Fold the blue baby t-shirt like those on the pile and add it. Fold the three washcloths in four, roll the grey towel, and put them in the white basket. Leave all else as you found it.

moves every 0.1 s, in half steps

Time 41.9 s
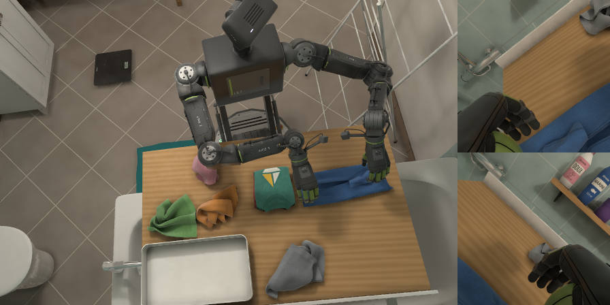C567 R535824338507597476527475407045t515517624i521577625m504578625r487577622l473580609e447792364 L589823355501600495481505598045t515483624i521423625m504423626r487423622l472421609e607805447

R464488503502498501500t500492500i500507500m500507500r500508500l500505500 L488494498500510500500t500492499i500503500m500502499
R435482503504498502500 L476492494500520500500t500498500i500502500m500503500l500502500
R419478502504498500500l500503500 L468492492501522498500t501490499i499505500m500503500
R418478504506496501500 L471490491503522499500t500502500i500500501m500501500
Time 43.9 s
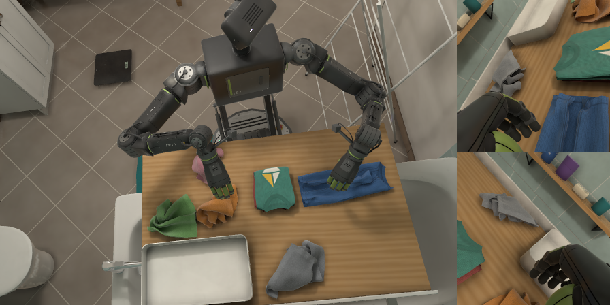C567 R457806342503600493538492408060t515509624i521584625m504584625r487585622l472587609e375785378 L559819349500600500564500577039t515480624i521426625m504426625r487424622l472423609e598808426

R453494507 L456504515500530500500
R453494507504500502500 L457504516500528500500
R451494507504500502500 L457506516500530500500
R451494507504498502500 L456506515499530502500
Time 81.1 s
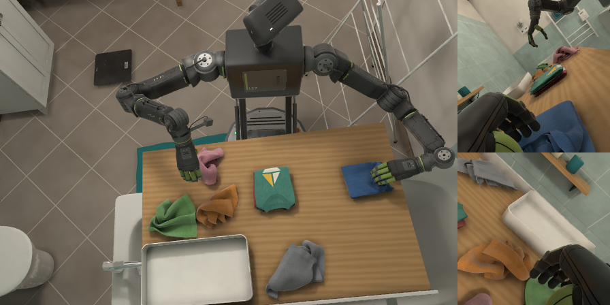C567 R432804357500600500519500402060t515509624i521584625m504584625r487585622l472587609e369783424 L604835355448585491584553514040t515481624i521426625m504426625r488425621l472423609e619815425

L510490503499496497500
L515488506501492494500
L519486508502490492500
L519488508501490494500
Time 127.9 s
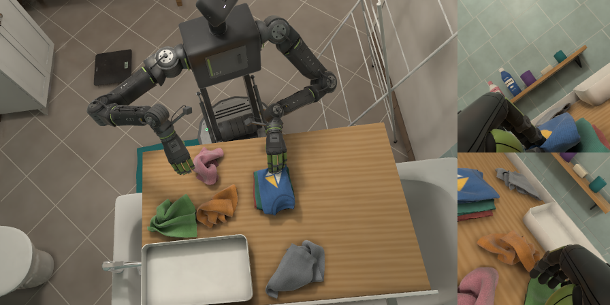C567 R422804366500600500546500411060t515509624i521584625m504584625r487585622l472587609e343783411 L502828362500568427500573568000t513463624i522450626m504448628r488453622l472451610e561833459

L500514516
L501506512
hold
hold
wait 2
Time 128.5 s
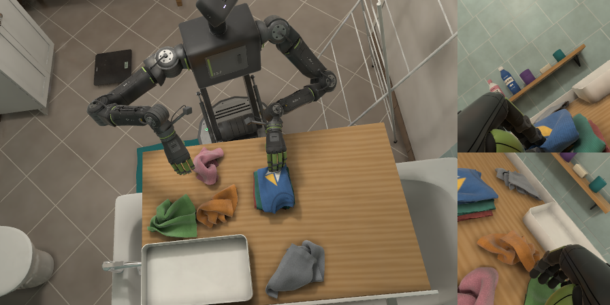C567 R422804366500600500546500411060t515509624i521584625m504584625r487585622l472587609e343783411 L502829363500568427500573568000t513463624i522450626m504448628r488453622l472451610e561834461

Lt506465483i497520490m501513492r500498500l500498500
Lt503484493i499504497m500498497r499489501l498489501
L502498505t501508500i499486500m498486498r499479501l499476501
Lt501517501i499481501m497483498r500479500l501478499
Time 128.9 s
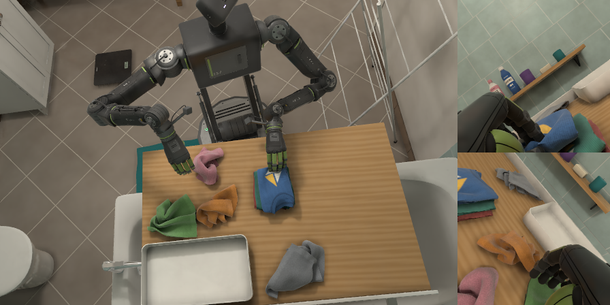C567 R422804366500600500546500411060t515509624i521584625m504584625r487585622l472587609e343783411 L502829364500568427500573568008t514464623i521442626m505439626r487438623l470435611e561834461

L502496505t502520501i499481499m498484498
L500496504t501512500m499491499r501493499
L500496504t500503500i500496499m500497500l500498500
Lr500499500
L500498504m500501500
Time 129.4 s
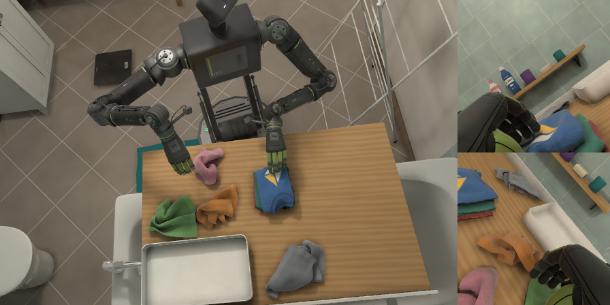C567 R422804366500600500546500411060t515509624i521584625m504584625r487585622l472587609e343783411 L502829364500568427500573568037t515479624i521427625m504427625r488427622l472426609e561834461

L501496507i500501500
L501494514503500499500e508492498
L500492521504500500500
L500492525504500500500
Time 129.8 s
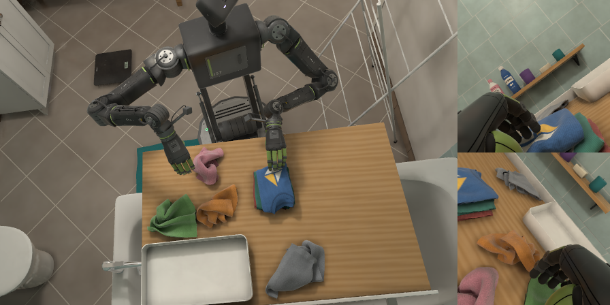C567 R422805366500600500546500411060t515509624i521584625m504584625r487585622l472587609e343783411 L502829366500569428500572569035t515478625i521428625m504428625r487427622l472426609e562833461

L500492525504500500500
L501492523505500498500
L501492523505500498500
L500492525506500501500
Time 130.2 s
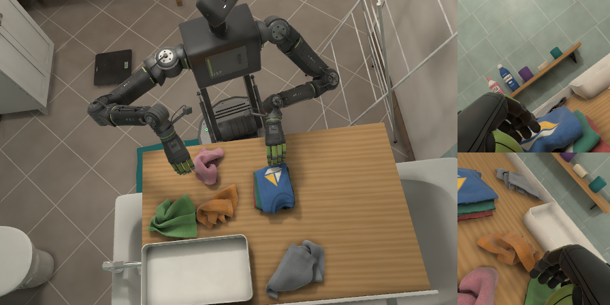C567 R422804366500600500546500411060t515509624i521584625m504584625r487585622l472587609e343783411 L502827372500572431500569572035t515478625i521428625m504428625r487427622l472426609e564833462

L501490523506500501500
L511476517513502500500
L521460511521504500500
L525454509523506499500e533440472
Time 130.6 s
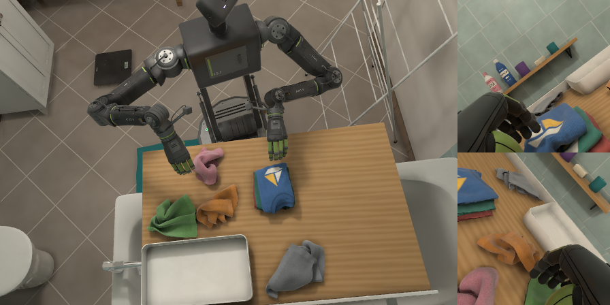C567 R422804366500600500546500411060t515509624i521584625m504584625r487585622l472587609e343783411 L504823375499579438501562579035t515478625i521428625m504428625r487427622l472426609e567828460

L524456511526508498500
L526456512526506498500
L528456511525506500500
L546462507523512499500
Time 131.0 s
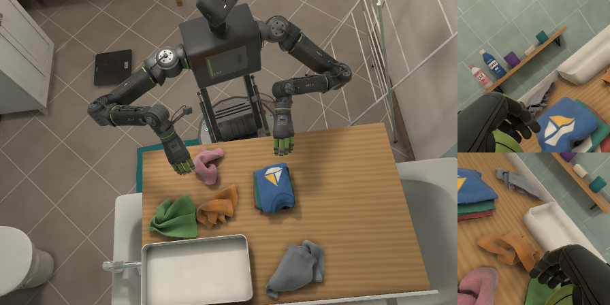C567 R422804366500600500546500411060t515509624i521584625m504584625r487585622l472587609e343783411 L509814378497589455505545589035t515478625i521428625m504428625r487427622l472426609e573815455

L564468503521516495500
L574470501521516495500
L576470502520516497500
L573470503520516497500
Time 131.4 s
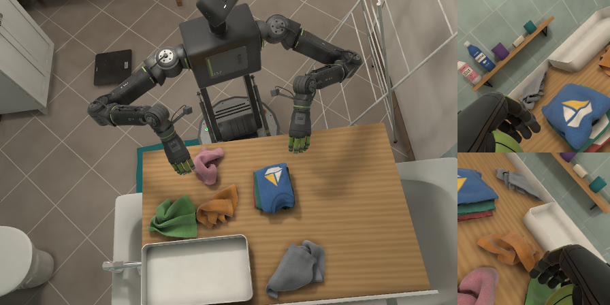C567 R422804366500600500546500411060t515509624i521584625m504584625r487585622l472587609e343783411 L525807379496595470517530594035t515478625i521428625m504428625r487427622l472426609e581803462

L572470502518516496500
L572470500518516496500
L567472502518516496500
L542482502
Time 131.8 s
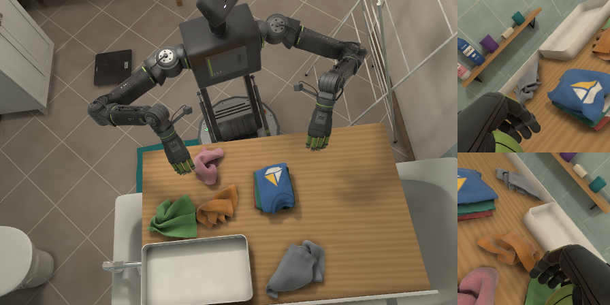C567 R422804366500600500546500411060t515509624i521584625m504584625r487585622l472587609e343783411 L540801379495599484529517594035t515478625i521428625m504428625r487427622l472426609e584796465

L512492502503502499500
hold
hold
hold
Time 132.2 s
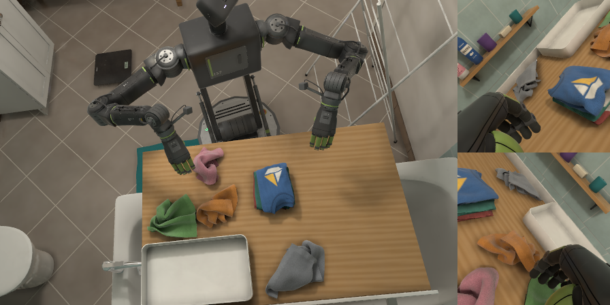C567 R422804366500600500546500411060t515509624i521584625m504584625r487585622l472587609e343783411 L542800380495599485530515594035t515478625i521428625m504428625r487427622l472426609e584796465

L499500502
L499502502
hold
hold
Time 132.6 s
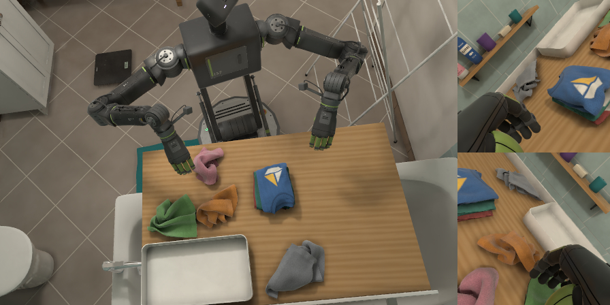C567 R422804366500600500546500411060t515509624i521584625m504584625r487585622l472587609e343783411 L542801379495599485530515594035t515478625i521428625m504428625r487427622l472426609e584796465

L499498502
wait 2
Lt504498500i500496501m500499501
Lt527486498i501480500m500487503r500495501l500499500
Lt547465486i504451490m500464503r499476501l497491499
Lt547446469i505441477m500434487r497453494l494479496
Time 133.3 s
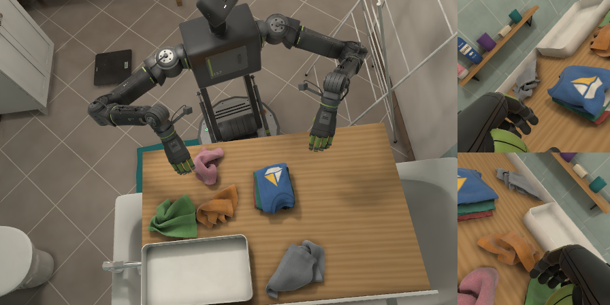C567 R422804366500600500546500411060t515509624i521584625m504584625r487585622l472587609e343783411 L542801379495599485530515594041t543465623i522405625m504413629r487419623l472423609e584796465

Lt521438457m501438477r496442481l491465486
Lt495449461i502479485m501460476r497455476l492467482
Lt485470477i501491492m501484486r498476482l495478485
Lt488488492i501494493m500493493r499491491l498491493
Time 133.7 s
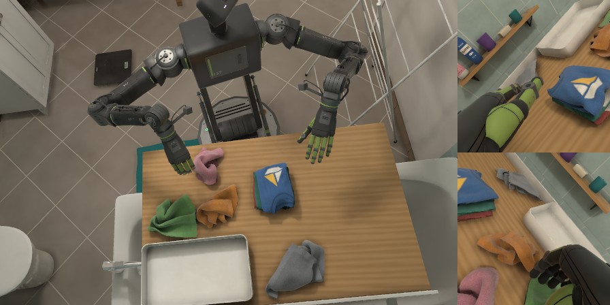C567 R422804366500600500546500411060t515509624i521584625m504584625r487585622l472587609e343783411 L542801379495599485530515594029t562399575i526360602m504350605r483359601l462384592e584796465

Lt493497499i500497496r499496496l498493493
L485508494497498501500i500498497r500498498
L460524478492490502500t499500500
L443536467487486502500
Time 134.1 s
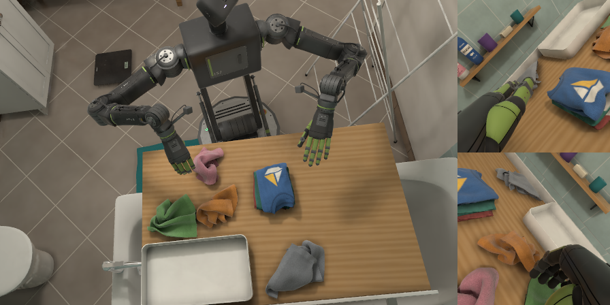C567 R422804366500600500546500411060t515509624i521584625m504584625r487585622l472587609e343783411 L538803377495598483527518595029t555396574i526357597m504347602r482355597l460378586e583798463

L439540462486486501500
L439538462486484501500
L439538465485484503500
L439538465485484503500
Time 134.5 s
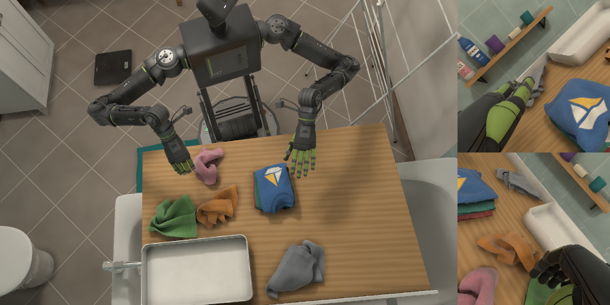C567 R422804366500600500546500411060t515509624i521584625m504584625r487585622l472587609e343783411 L525812368496596472515528595029t556396574i526357597m504347602r483355597l460378585e577806455

L439540465485484503500
L441538466485486503500
L446536469486486501500
L456534472488486501500e460534474
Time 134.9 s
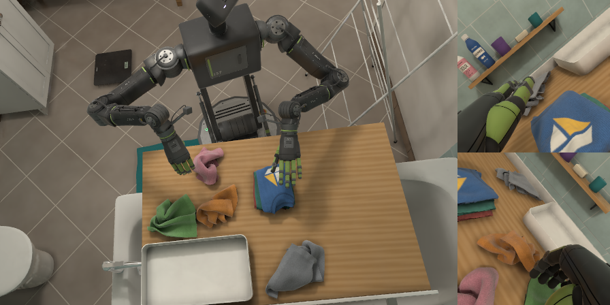C567 R422804366500600500546500411060t515509624i521584625m504584625r487585622l472587609e343783411 L513820360498593463505537593029t556396574i526357597m504347602r483355597l460378585e567816447

L468534478491490500500
L478532481494492499500
L484530487496494500500
L488528489495494502500
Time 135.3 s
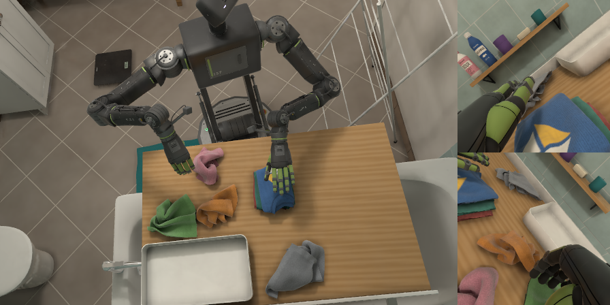C567 R422804366500600500546500411060t515509624i521584625m504584625r487585622l472587609e343783411 L506829354501590457498543590029t556396574i526357597m504347602r483355597l460378585e560822444

L489528487495494502500
L489530487496494500500
L488530489496494500500
L490522493496494500500
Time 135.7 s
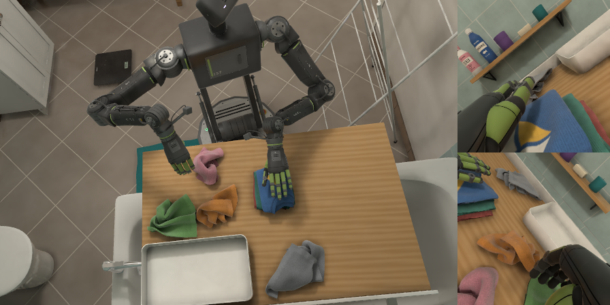C567 R422804366500600500546500411060t515509624i521584625m504584625r487585622l472587609e343783411 L503836351503589454494546588029t556396574i526357597m504347602r483355597l460378585e556827444

L496508498
hold
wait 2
L502498501
L502502501
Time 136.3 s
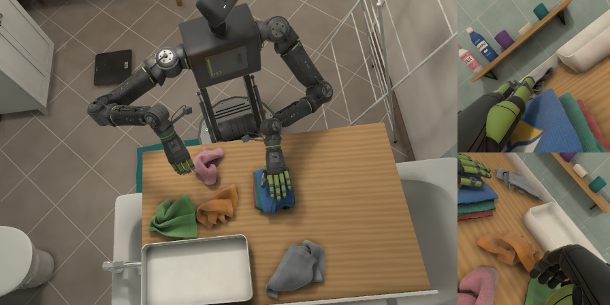C567 R422804366500600500546500411060t515509624i521584625m504584625r487585622l472587609e343783411 L503837350504588453492547588029t556396574i526357597m504347602r483355597l460378585e554828444

L501508503
L501512503
L502514501
L501514503
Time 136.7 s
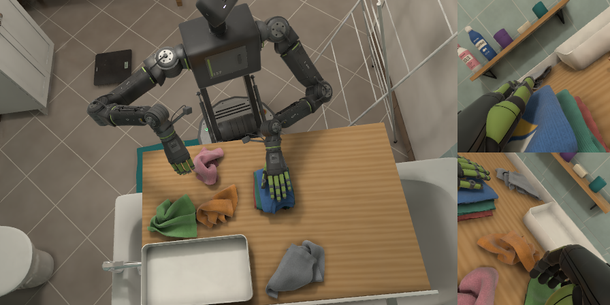C567 R422804366500600500546500411060t515509624i521584625m504584625r487585622l472587609e343783411 L503840350504588453492547588029t556396574i526357597m504347602r483355597l460378585e554829445

L501514503
L501514503e503500504
L501514503
L504508502
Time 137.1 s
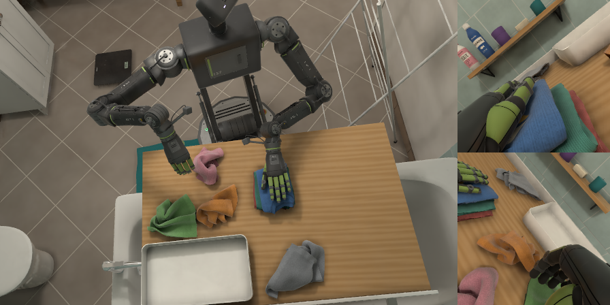C567 R422804366500600500546500411060t515509624i521584625m504584625r487585622l472587609e343783411 L503843350504588453492547588029t556396574i526357597m504347602r483355597l460378585e554829446

L501504503
hold
hold
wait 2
L504494502
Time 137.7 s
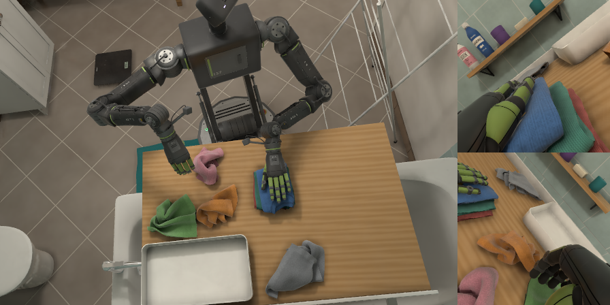C567 R422804366500600500546500411060t515509624i521584625m504584625r487585622l472587609e343783411 L503844350504588453492547588029t556396574i526357597m504347602r483355597l460378585e554830446

hold
hold
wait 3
L501502503
L501506503
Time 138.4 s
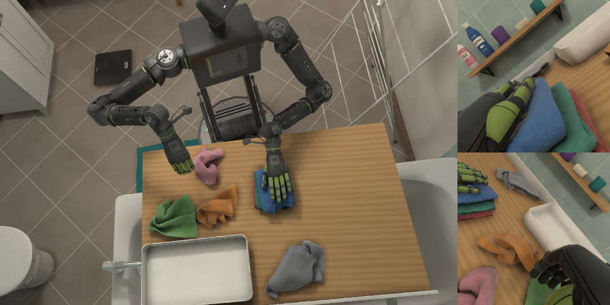C567 R422804366500600500546500411060t515509624i521584625m504584625r487585622l472587609e343783411 L503844350504588453492547588029t556396574i526357597m504347602r483355597l460378585e554830446

L501508503
L502508501
L502508501
L501506503
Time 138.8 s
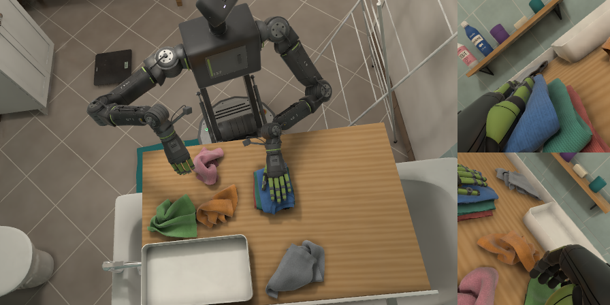C567 R422804366500600500546500411060t515509624i521584625m504584625r487585622l472587609e343783411 L503846350504588453492547588029t556396574i526357597m504347602r483355597l460378585e554831447

L501504503
hold
hold
hold
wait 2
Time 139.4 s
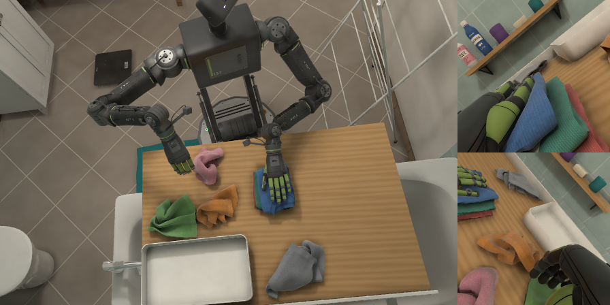C567 R422804366500600500546500411060t515509624i521584625m504584625r487585622l472587609e343783411 L503847350504588453492547588029t556396574i526357597m504347602r483355597l460377585e554831447

L501482503
L501466503
L502458501
L501458503
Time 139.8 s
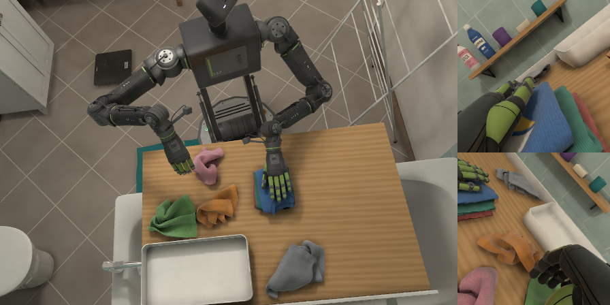C567 R422804366500600500546500411060t515509624i521584625m504584625r487585622l472587609e343783411 L503840350504588453492547588029t556396574i526357597m504347602r483355597l460377585e554829445

L500458509
L496458516500502500500
L493454526507510499500e517472486
L487452536514518499500e524462486
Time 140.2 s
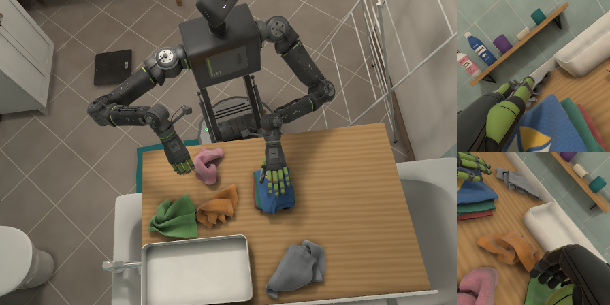C567 R422805366500600500546500411060t515509624i521584625m504584625r487585622l472587609e343783411 L501831354502590456497544590029t556396574i526357597m504347602r483355597l460377585e556825443

L482448545516520500500e523462487
L481446551516522500500
L479448555516522500500
L481452551516520500500
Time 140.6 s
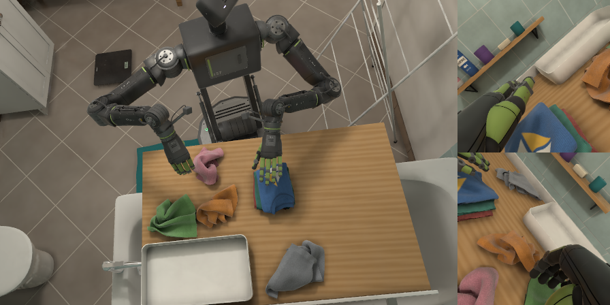C567 R422804366500600500546500411060t515509624i521584625m504584625r487585622l472587609e343783411 L496820366496595468512533594029t556396574i526357597m504347602r483355597l460377585e560817440

L489470533510512499500
hold
hold
hold
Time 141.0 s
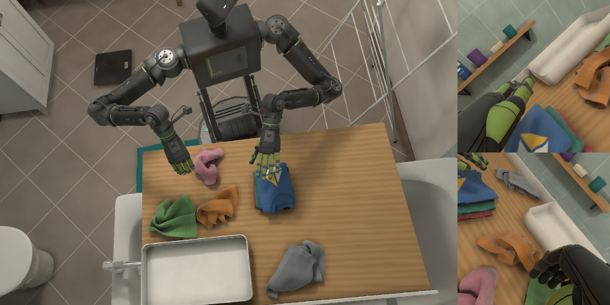C567 R422804366500600500546500411060t515509624i521584625m504584625r487585622l472587609e343783411 L495818368496595471516530594029t556396574i526357597m504347602r483355597l460377585e561814439

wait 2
Lt510508504i499504505m500502502
Lt523533520i498513513m500513511r501506506l501501501
Lt514562538i496527522m500529519r503518515l503503504
Lt480585544i496527519m500533518r504523518l507509510
